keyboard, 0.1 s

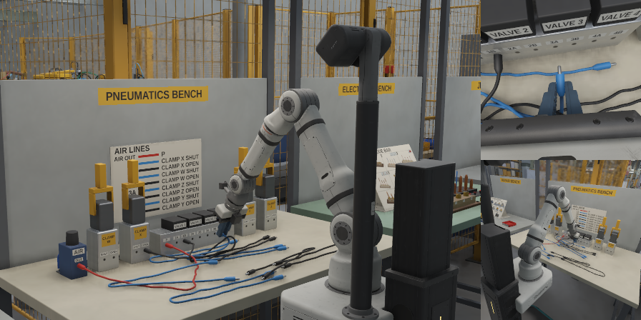R -61 566 2087, -32 87 38, 77 0 64, 12. Base. Camera 633, 0 15 99, 100 0 0

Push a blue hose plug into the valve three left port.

> a5 f4 w6 q1 x12
